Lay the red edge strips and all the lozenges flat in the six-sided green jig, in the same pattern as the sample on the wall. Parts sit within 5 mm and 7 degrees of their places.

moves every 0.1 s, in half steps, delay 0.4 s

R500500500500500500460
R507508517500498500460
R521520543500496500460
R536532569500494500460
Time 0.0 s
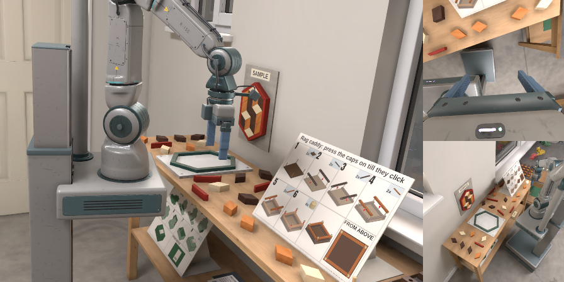C515 R513577523500600500528500404110e444476558

R544538583500490500500
R547542591500488500500
R546542594500488500500
R546542594502488499500
R548542593502488499500
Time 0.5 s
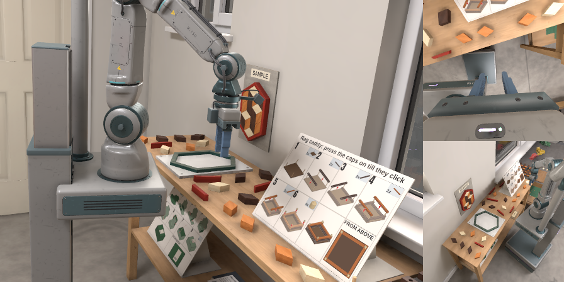C515 R516580531500600500530500405037e447476559

R549544594502488499500
R549544594502488499500
R548542593502488499500
R548542593502488499500
R549542594502488499500
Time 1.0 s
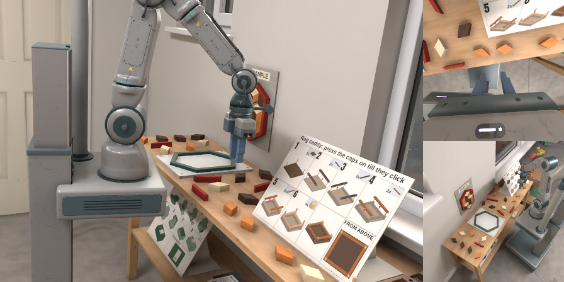C515 R530592557499600499541500409032e461477561

R546544594502488499500
R546542594500488500500
R548542593500488500500
R548542593502488499500
R547544591502488499500
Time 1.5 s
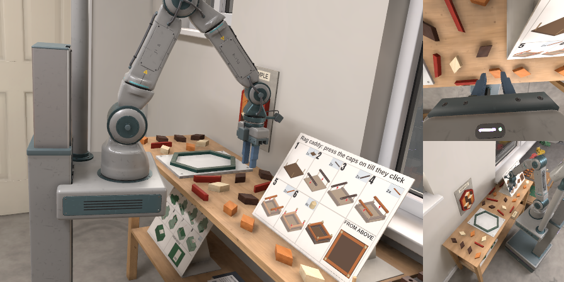C515 R541602579500600500550500413032e479482569

R548542593502488499500
R548542593501488497500
R546544589501490497500
R542544582500490500500
R533544564500492500500
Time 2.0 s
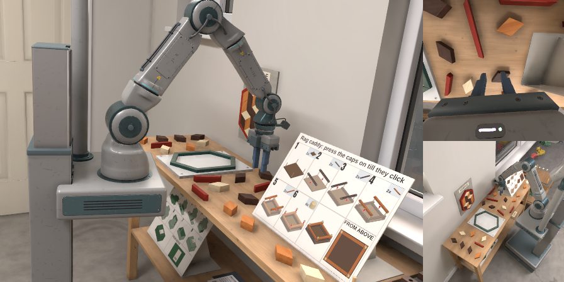C515 R554615605499600500560500420032e496492581

R521542539502494499500
R508532518
hold
hold
hold
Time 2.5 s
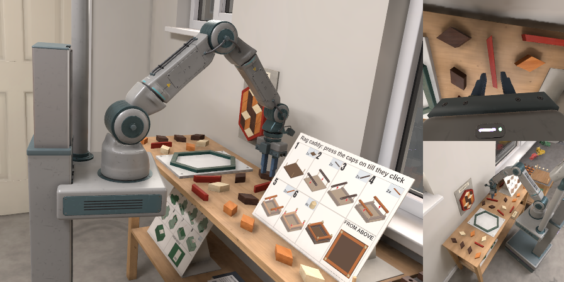C515 R564626625500600499567500425032e508506593

hold
hold
R503510498500498500500
R505520497
R505522497500498500500
R502514499
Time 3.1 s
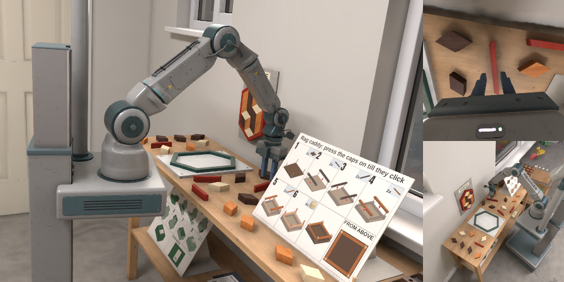C515 R565629627500600500567500426032e510509595

R500510500
R500510500
R500512500
R500510500
hold
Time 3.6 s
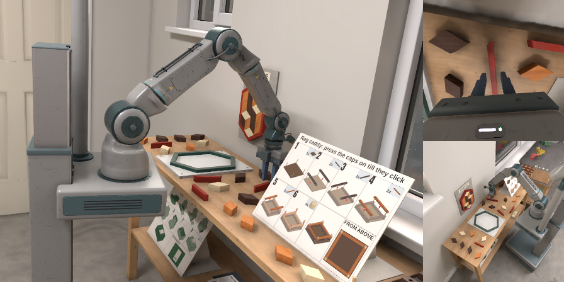C515 R565633626500600500568500427032e512511595

R500502500
R500500500500500500475
hold
hold
hold
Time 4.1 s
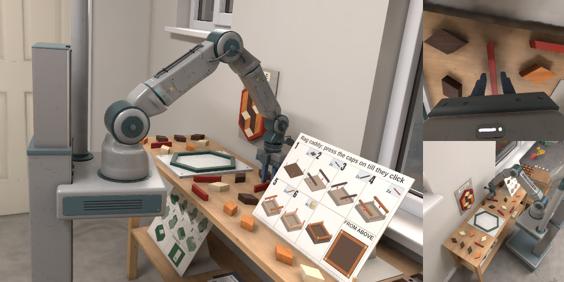C515 R565635626500600500568500427032e513512596

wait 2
R498466501
R491436505500502500500
R463430524500506500500
R430454543498510501500
R410476560498512501500
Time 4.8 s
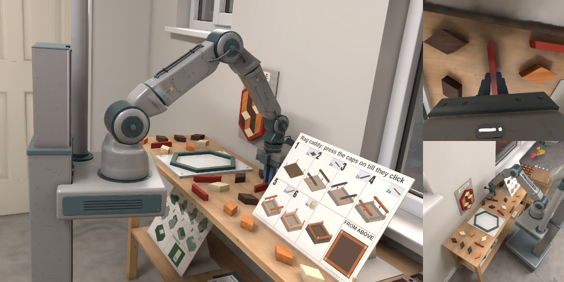C515 R565635626500600500568500427013e513512596

R403490564498514501500
R401500565501514502500
R401502565501514502500
R400500563500512500500
R403498564500512500500
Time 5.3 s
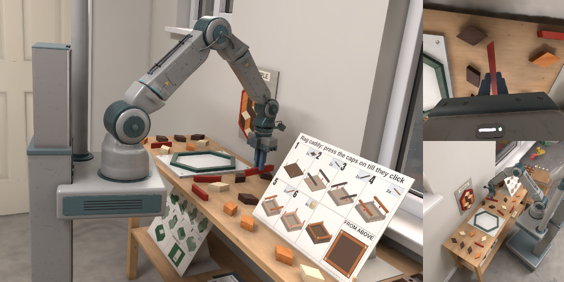C515 R554623634500600500564500423013e502503598

R405500563500512500500
R412506556501512502500
R436516540501508502500
R461526525500506500500
R484520512
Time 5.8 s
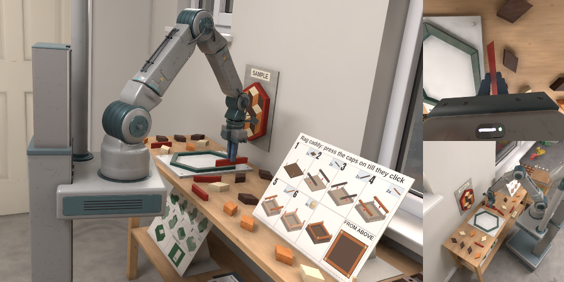C515 R528622651500600500554500416013e488499607

hold
hold
hold
hold
R503504501
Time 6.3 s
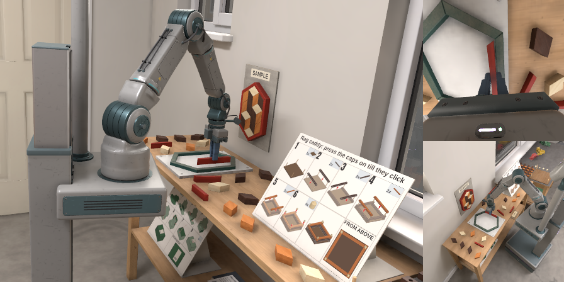C515 R514627660500600500548500412013e481500615

R504508500
R504510500
R502508499
R500508500
R500510500
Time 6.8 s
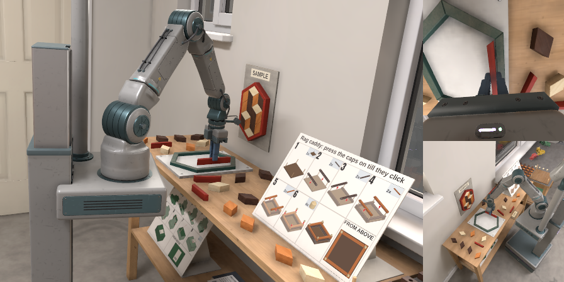C515 R514627660500600500548500412013e481500615

R501510497
R502508496
R502506496
R501506497
R501508497
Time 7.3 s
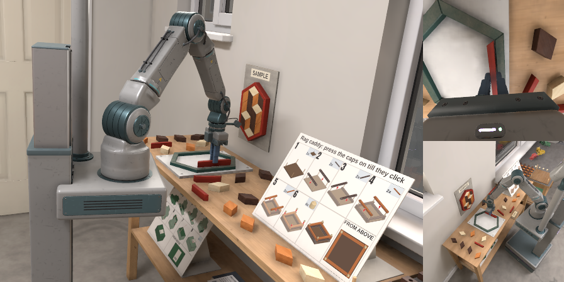C515 R514629660500600500548500412013e482502616

R501510497500500500510
R502508499498500501507
hold
R500500500500500500500
hold
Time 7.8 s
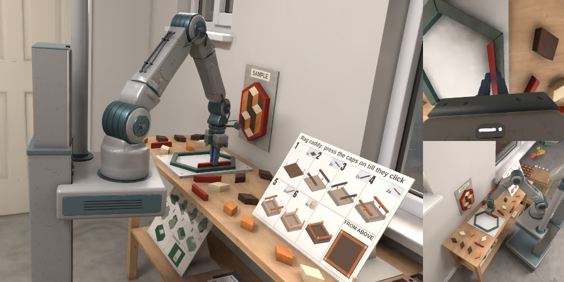C515 R515632660500600500548500412013e483502616

hold
hold
R500480500
R502464496500498500504
R523466480500490500500
R544482460500478500500
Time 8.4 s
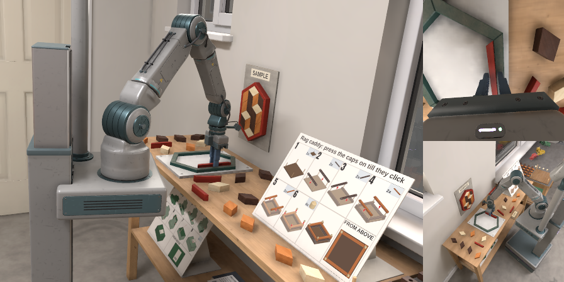C515 R515632659500600500548500412020e484503617

R557494450500470500500
R556498449500464500500
R556500449500462500500
R554500450500462500500
R552498451496464498500
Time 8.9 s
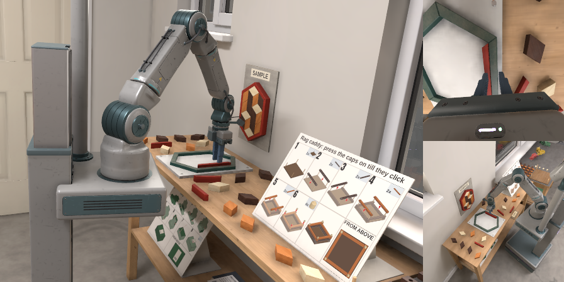C515 R519627655500600500555500416024e485500612

R550500454491466493500
R545500457483468491500
R541500460477472488500
R539500461473474486500
R539500461473476486500
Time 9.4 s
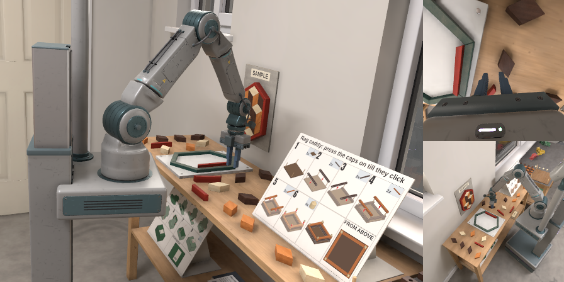C515 R533626642500600499579499438024e495500602

R539498461471476487500
R539498461471476489500
R539498461469476490500
R541498460469476490500
R540496462470478492500
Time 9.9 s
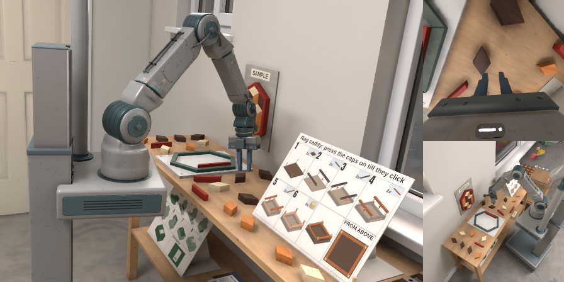C515 R544626632512597481591481462024e494502606

R538496462468478493500
R539496461468478493500
R538496462467478496500
R538496462467480496500
R539498461467480499500
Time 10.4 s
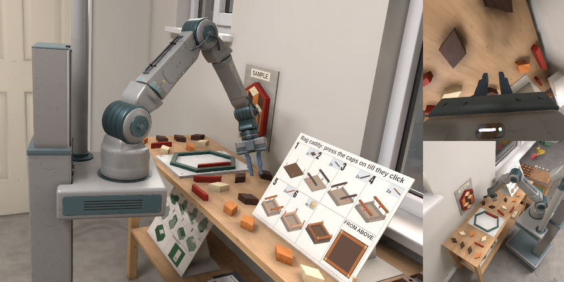C515 R555625622526588461594467489024e493506613

R546498459474478506500
R551498453480474514500
R555498447483472519500
R553500448485472523500
R554500450485474523500
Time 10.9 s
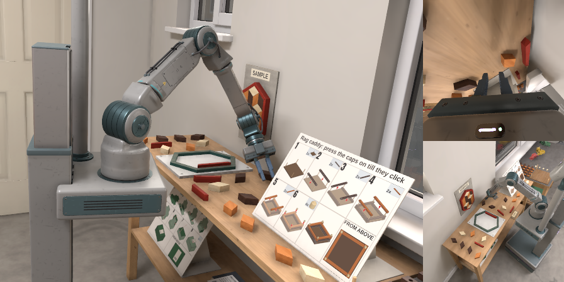C515 R565624612538573443592465517024e494513620

R559500447486474520500
R567500440491484512500
R577500429
R579504425
R573510434
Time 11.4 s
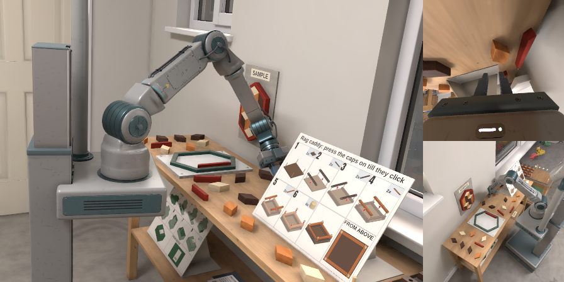C515 R579624600540570441589485542024e503515614

R550522454
R527530475
R509522492500498500500
R502508499
hold
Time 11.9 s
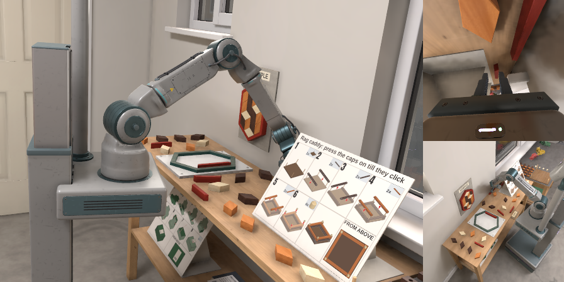C515 R597625583539570441587492549024e515521604

hold
R500500500
R502502496
R505504492
R507504491
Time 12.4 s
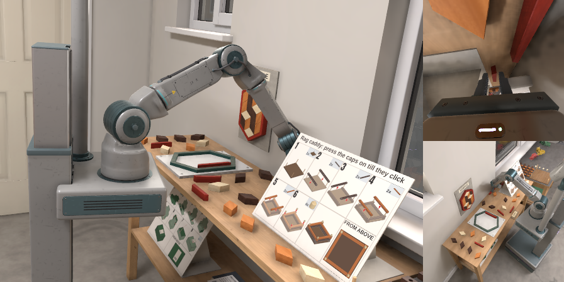C515 R601629580540570441587492550024e518524603

R507504491
R505504492
R505504492
R507504491
R506504490
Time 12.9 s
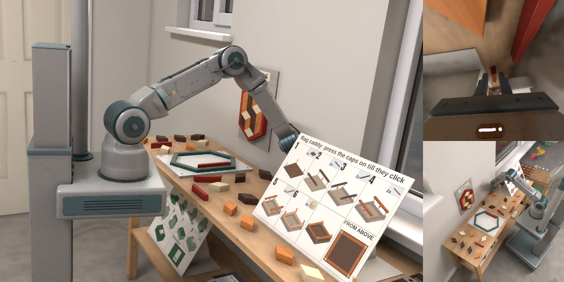C515 R602630578540570441586493550024e519525603

R506504490
R504504491
R504504491
R504504491
R505504492
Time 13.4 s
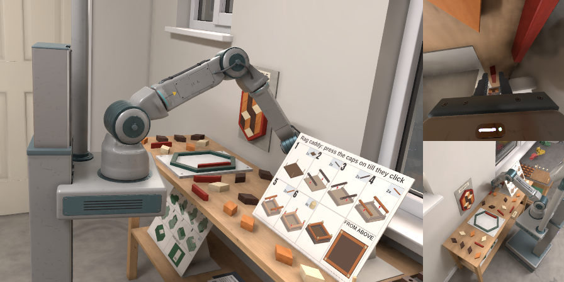C515 R603631576540570441586492550024e520526602

R505506492
R504506491
R504504491
R504502491
R504502491
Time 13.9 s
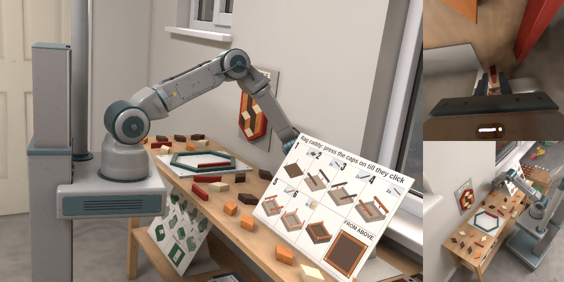C515 R604632574540570441586492550024e521527601

R503502494
hold
hold
R500500500502500499483
hold
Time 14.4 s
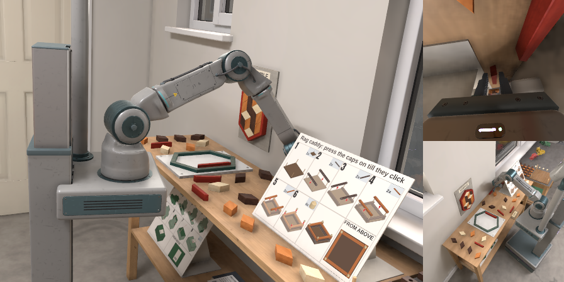C515 R605633572540570441586492550024e522528600

hold
hold
hold
hold
R498490504
R494478510
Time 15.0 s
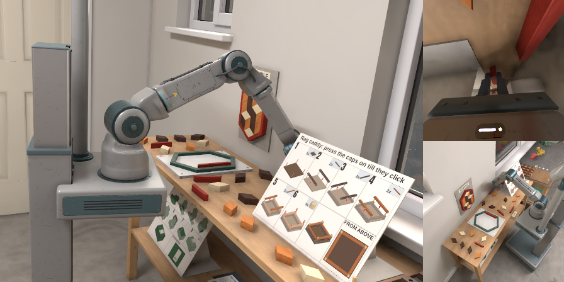C515 R606634572540571442586492550013e522528600

R491466519
R482460529498500501500
R466458553
R449460574
R439474589
R435490591
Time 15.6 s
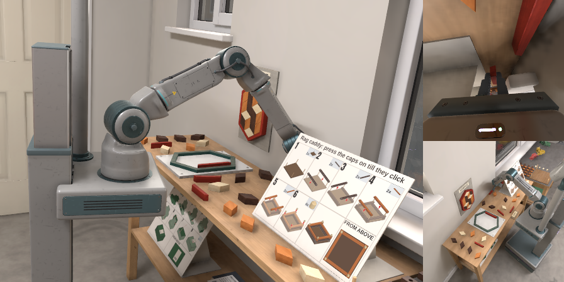C515 R604629574540571442586492550013e521525600

R434500592500498500500
R432500593500496500500e452490549
R432500593498492501500
R432500593499488503500
R432500593499486503500
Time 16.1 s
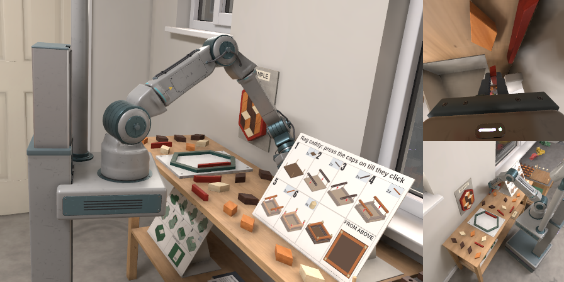C515 R590622594540570441586492550013e510518608

R432498593499488503500
R433500595498488504500
R435500594498488504500
R434502592498488504500
R432500593499488503500
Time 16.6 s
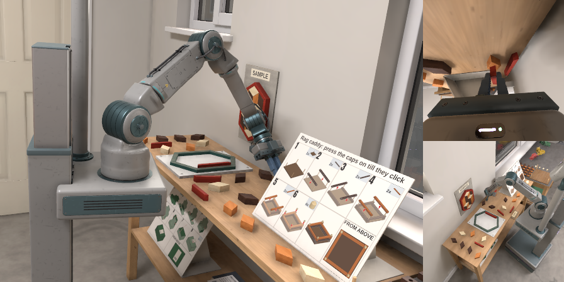C515 R574622616544571445582493557013e498515618

R433500595498486501500
R434500592497486502500
R433500595498488504500
R434500592498488504500
R432500593498488501500
